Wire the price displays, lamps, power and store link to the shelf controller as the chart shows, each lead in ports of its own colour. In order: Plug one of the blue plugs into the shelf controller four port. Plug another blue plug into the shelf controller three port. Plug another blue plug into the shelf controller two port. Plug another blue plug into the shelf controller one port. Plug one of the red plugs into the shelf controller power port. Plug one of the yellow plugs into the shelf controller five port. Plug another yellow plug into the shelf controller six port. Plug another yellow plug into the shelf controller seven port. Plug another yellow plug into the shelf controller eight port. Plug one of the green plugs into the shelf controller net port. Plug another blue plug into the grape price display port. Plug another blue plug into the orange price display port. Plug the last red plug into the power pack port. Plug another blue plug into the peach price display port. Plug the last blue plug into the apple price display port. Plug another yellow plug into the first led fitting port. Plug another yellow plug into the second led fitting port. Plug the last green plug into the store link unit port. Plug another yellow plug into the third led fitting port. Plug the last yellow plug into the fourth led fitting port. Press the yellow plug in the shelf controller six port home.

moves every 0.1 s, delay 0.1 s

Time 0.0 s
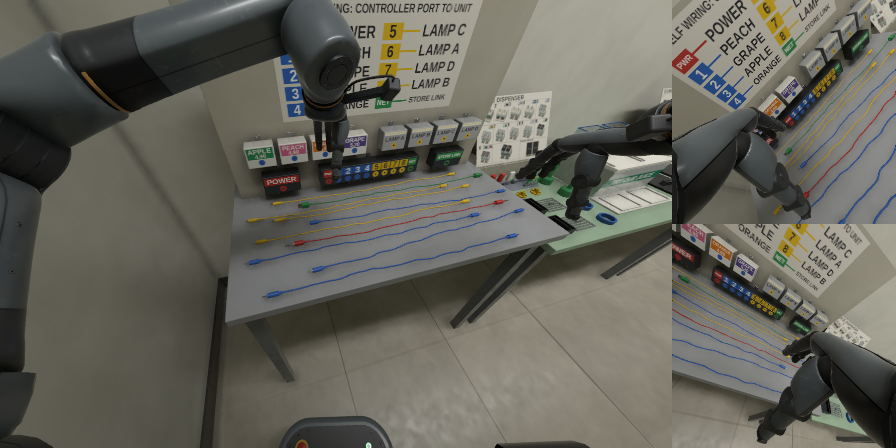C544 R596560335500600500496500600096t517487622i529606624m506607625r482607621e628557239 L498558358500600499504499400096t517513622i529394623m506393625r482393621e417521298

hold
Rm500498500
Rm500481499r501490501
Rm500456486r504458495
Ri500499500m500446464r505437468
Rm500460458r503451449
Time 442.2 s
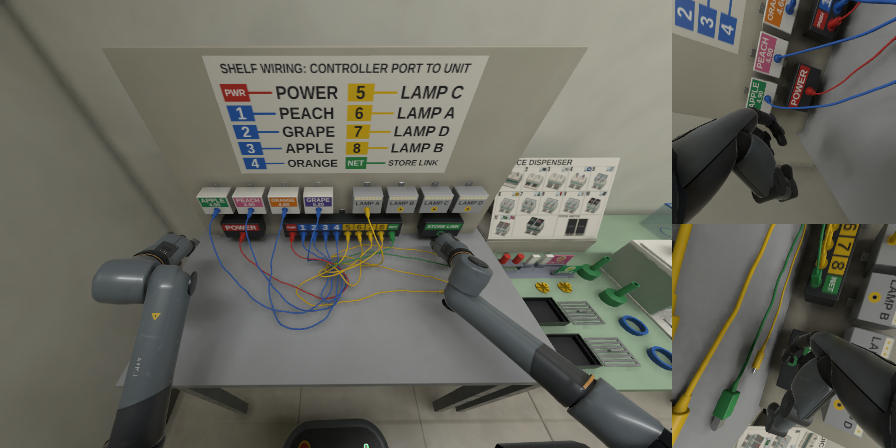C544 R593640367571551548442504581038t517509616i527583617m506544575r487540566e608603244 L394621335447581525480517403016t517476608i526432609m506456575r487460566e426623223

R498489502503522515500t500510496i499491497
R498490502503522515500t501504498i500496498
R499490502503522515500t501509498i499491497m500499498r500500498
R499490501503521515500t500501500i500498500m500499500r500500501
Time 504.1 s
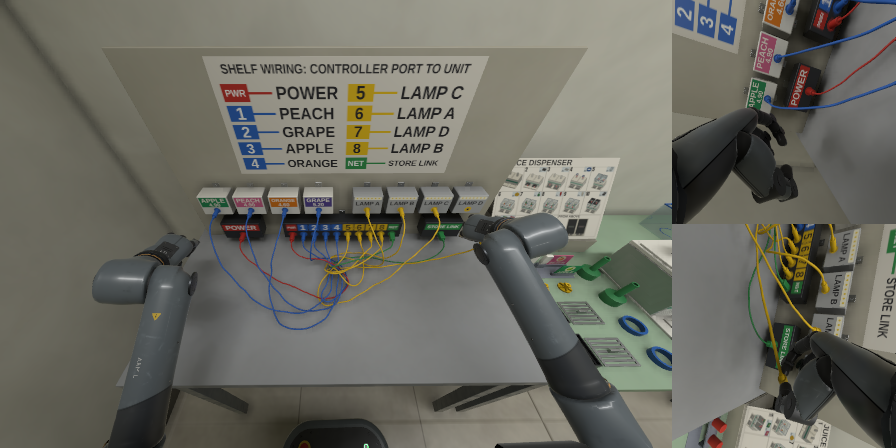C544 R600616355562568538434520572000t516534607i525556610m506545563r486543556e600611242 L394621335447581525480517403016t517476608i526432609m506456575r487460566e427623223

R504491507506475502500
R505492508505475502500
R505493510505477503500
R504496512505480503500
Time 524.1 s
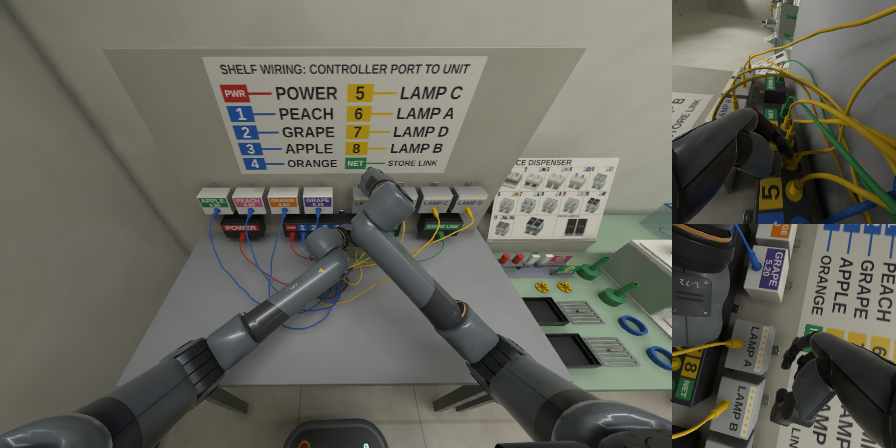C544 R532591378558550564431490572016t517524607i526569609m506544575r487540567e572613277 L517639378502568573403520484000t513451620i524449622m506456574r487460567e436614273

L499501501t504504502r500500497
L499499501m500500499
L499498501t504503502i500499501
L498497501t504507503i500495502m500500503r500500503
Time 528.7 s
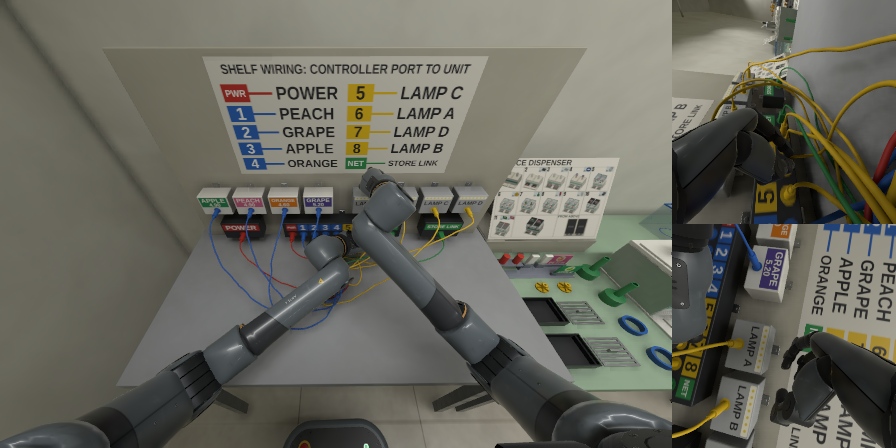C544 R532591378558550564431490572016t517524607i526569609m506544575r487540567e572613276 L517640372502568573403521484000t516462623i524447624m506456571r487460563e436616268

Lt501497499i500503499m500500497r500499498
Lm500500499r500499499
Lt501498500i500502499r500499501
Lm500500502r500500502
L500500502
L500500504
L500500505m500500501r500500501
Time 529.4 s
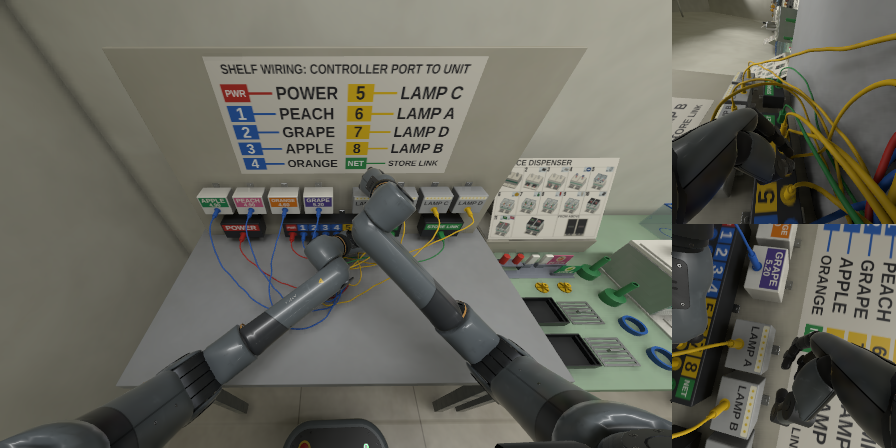C544 R532591378558550564431490572016t517524607i526569609m506544575r487540567e572613276 L517640373502568573403521484000t517463623i524446624m506456568r487459561e436616268

L500501505t500498500i500501500m500500501
L499501504t500499500m500500502r500500502
L499501505
L500501506i500501500m500500502
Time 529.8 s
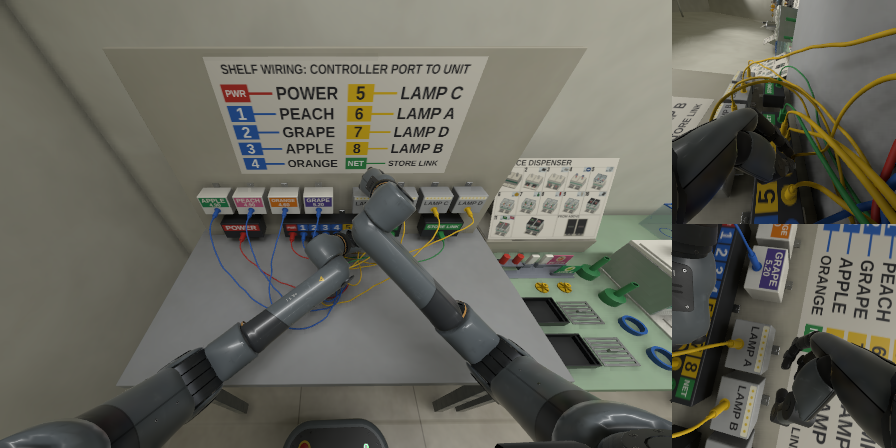C544 R532591378558550564431490572016t517524607i526569609m506544575r487540567e572613277 L517640374502568573403521484000t518463624i524446625m506456570r487459562e436616269

Lr500501501
Lr500501501
Lt498499500m500500501r500500501
Lr500500501
Lm500500501
Lr500500501
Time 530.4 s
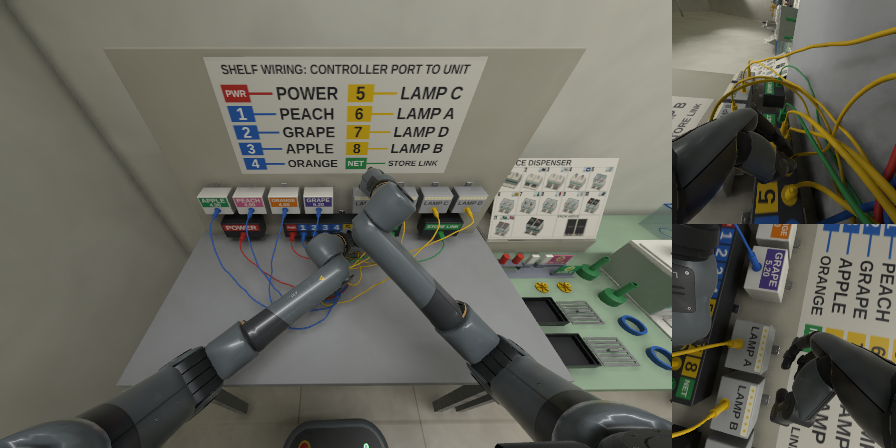C544 R532591378558550564431490572016t517524607i526569609m506544575r487540567e572613277 L518639374502568573403521484000t519464624i524446625m506456573r487460565e436616270

Lm500500501
hold
Li500500499
L499501505
L499500506t498500499
L499500507
L500500507t499497499i500502500
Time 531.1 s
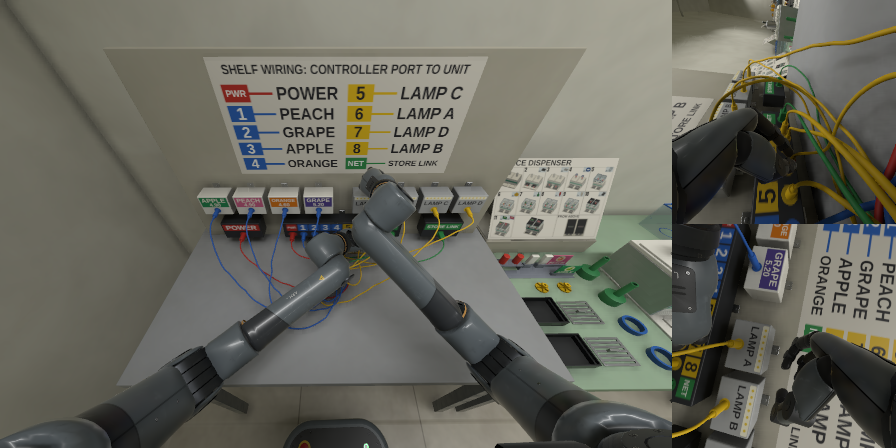C544 R532591378558550564431490572016t517524607i526569609m506544575r487540567e572613277 L518639375502568573403521484000t518465624i524445624m506456573r487459565e436616270

L499500506t501492498i500505499m500500498r500500499
Lt502491498i500508498m500500497r500500497
Lm500500497
Lm500500497r500500497
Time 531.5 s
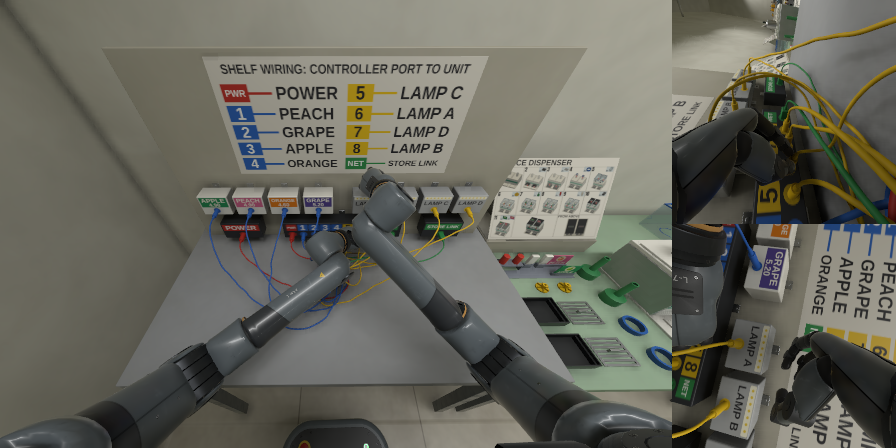C544 R532591378558550564431490572016t517524607i526569609m506544575r487540567e572613276 L518639376502568573403521484000t517464623i524445625m506456572r487459564e436615271

Lt502495499m500500497r500500497
Lt502497499i500505498m500500497r500499498
Lt502498499i500504498m500500499
Li500503499m500500501r500500501
Lt501499500i500503499m500500502r500500502
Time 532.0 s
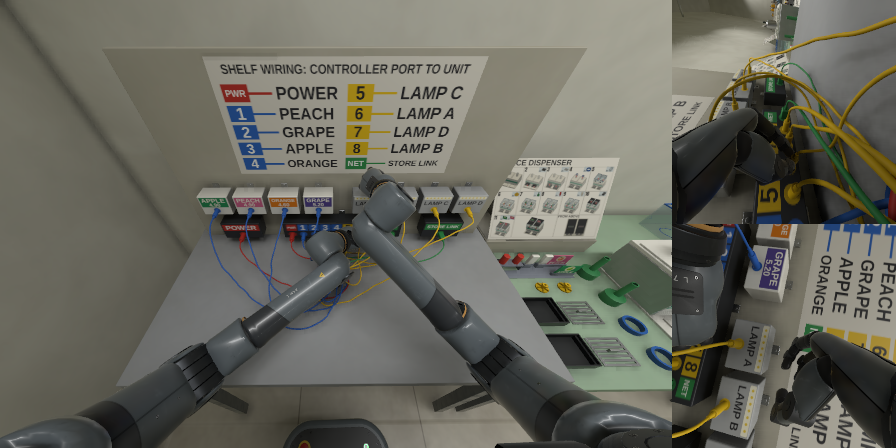C544 R532591378558550564431490572016t517524607i526569609m506544575r487540567e572613276 L518639376502568573403521484000t517464623i524445625m506456568r487459560e436615271

L499501500t502497499i500506498m500500502
L499500499t502496499
L499499498m500500499r500500499
L499499497
hold
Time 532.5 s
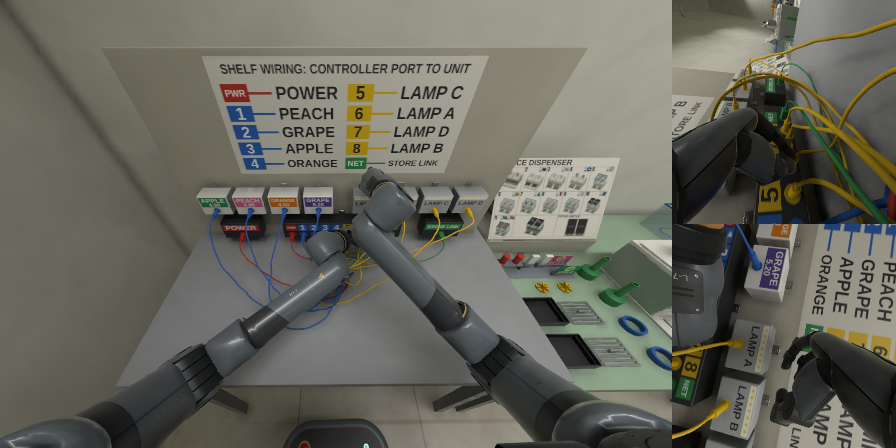C544 R532591378558550564431490572016t517524607i526569609m506544575r487540567e572613276 L517639375502568573403521484000t517463623i524445625m506456569r487459562e436615270

Lt500497500i500504499
Lt499498500i500503499
L500501500t499499500
Li500502500
Lt500501500i500501500m500500501r500500501
Lm500500502r500500502
Lt500501500i500500499m500500503
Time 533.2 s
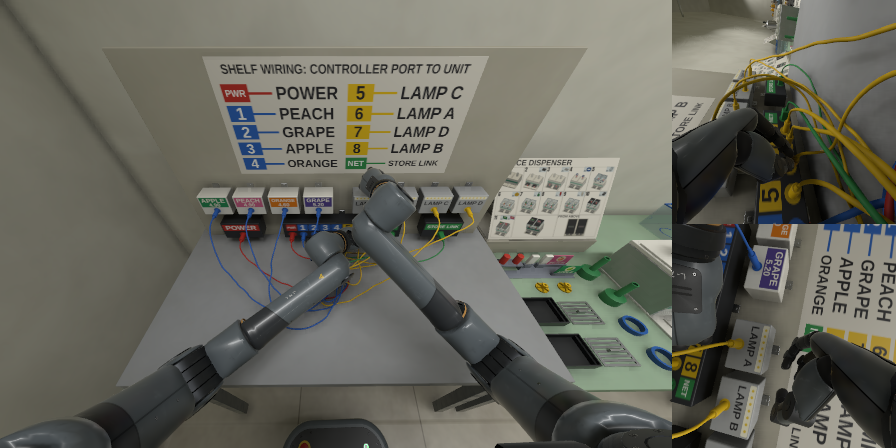C544 R532591378558550564431490572016t517524607i526569609m506544575r487540567e572613276 L517638375502568573403521484000t517461623i524447625m506456569r487459561e436615270

Lt500501500r500501502
L500499500t500504500i500497500m500500502r500501502
L500497500t500508501i501492501m500500503r500501503
L500496500t500510501i501489501m500500503r500500503
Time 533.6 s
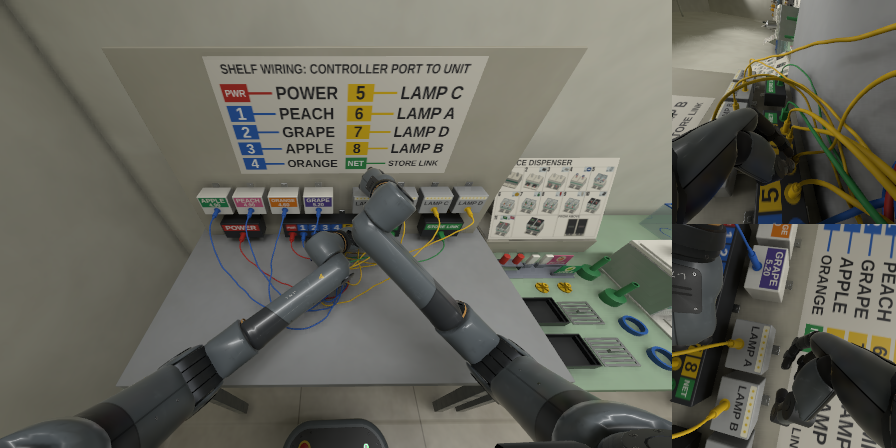C544 R532591378558550564431490572016t517524607i526569609m506544575r487540567e572613276 L517638375502568573403521484000t517464623i524445624m506456572r487460564e436615270

L500496499
L500496498m500500501
L500497497i500498500
L500496495
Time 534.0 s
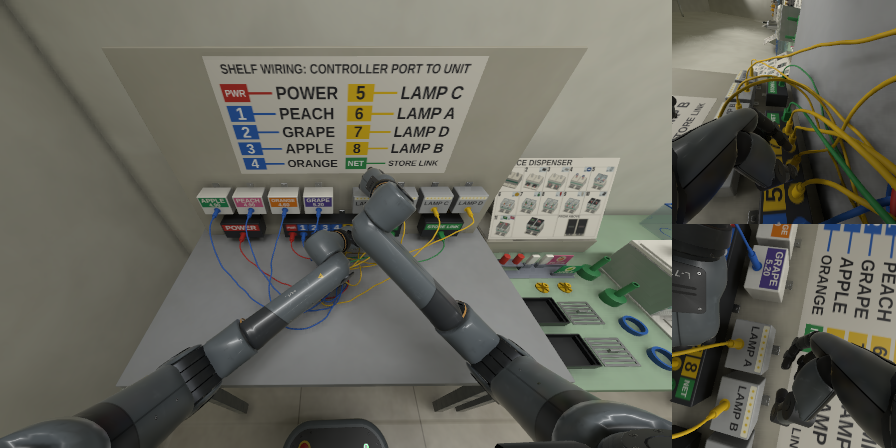C544 R532591378558550564431490572016t517524607i526569609m506544575r487540567e572613276 L517637374502568573403520484010t517472624i525435625m506456575r487460567e435615270

L499495494500501501500
L499497495
L500498497
L500499498499500500500
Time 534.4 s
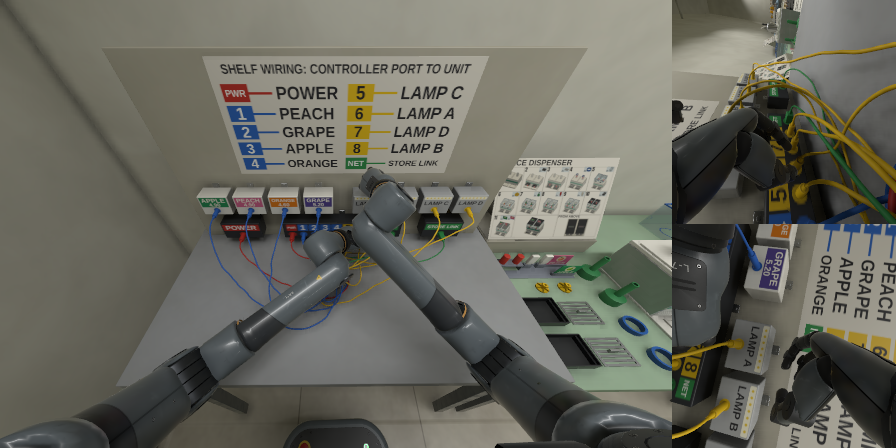C544 R532591378558550564431490572016t517524607i526569609m506544575r487540567e572613276 L517635372502568573403520485011t517473624i525434625m506456575r487460567e434615269

hold
hold
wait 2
L503500500t501496499i500503499
L508500499501500500500t501492498i500507498m500500498r500500498
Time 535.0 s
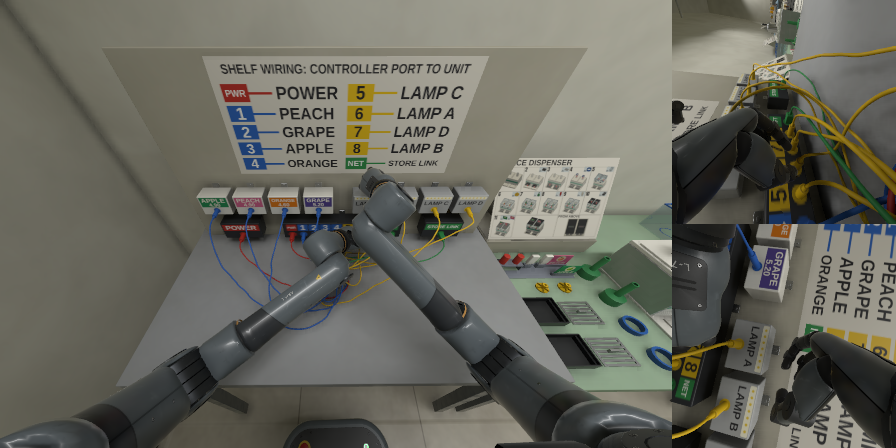C544 R532591378558550564431490572016t517524607i526569609m506544575r487540567e572613276 L517635372502569573403520484011t517473624i525434625m506456575r487460567e434615269

L514501499t500497500i500502500m500500501r500501500e509500501
L518502498501499500500t500496499i500504499m500500499r500500499e508498505
L517503499t500492498i499507498m500500497r500500497e505497507
L514505499501500500500t500503501i500498501m500500501r500500501e504497506
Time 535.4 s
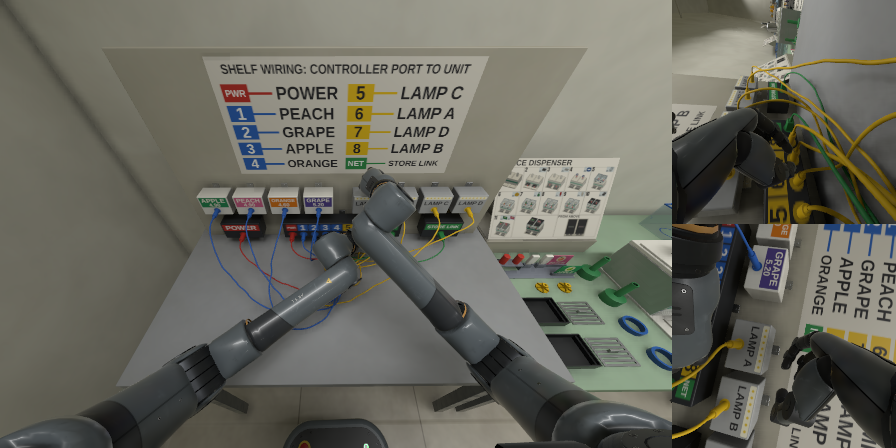C544 R532591378558550564431490572016t517524607i526569609m506544575r487540567e572613276 L522635371502568574403520484003t517467623i525439624m506456574r487460566e437615270

L509507500m500500502e504498503
L505508501r500500503
L502508501r500499502
L501506501
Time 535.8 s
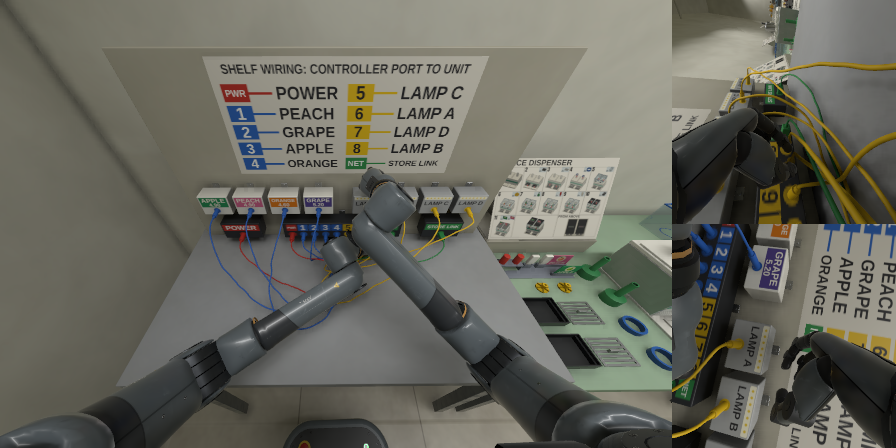C544 R532591378558550564431490572016t517524607i526569609m506544575r487540567e572613276 L527638372502567574403520484006t517469624i525437625m506456575r487460567e439614272

Lr500499500
Lr500500499
hold
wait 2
L500499500499500500500t500494500i500506500
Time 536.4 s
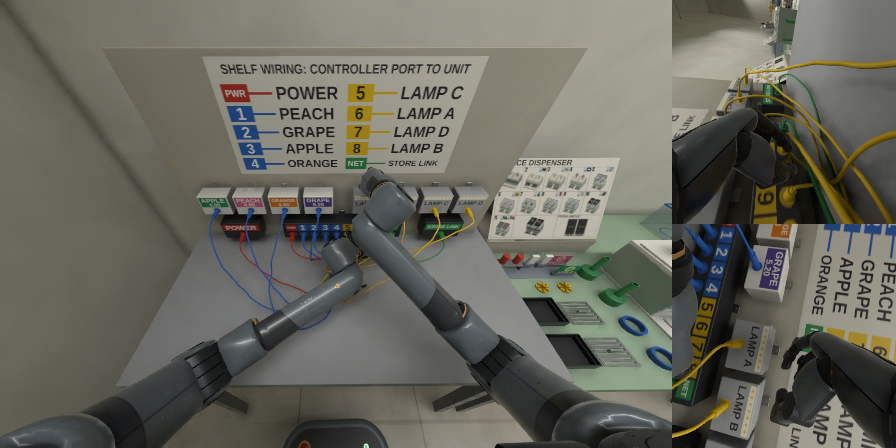C544 R532591378558550564431490572016t517524607i526569609m506544575r487540567e572613276 L527640372502567574403520484007t517470624i525437625m506456575r487459567e440614272

L501499500
L501499500499500500500t500497499i500503499
Lt500492498i499507498m500500499r500500499
L500500501t500499500i500501500m500500501r500501500
